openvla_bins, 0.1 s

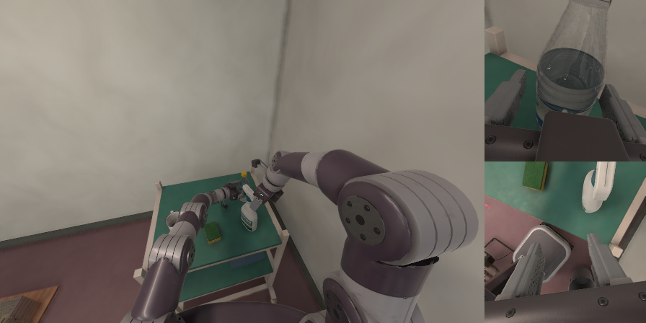R 63 152 603, -26 66 70, 66 -42 63, 54. L 13 157 982, 80 -16 58, 58 50 -65, 94. Camera 1617, 0 -80 -61

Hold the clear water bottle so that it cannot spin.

128 128 128 128 128 128 146 131 127 130 128 128 128 241
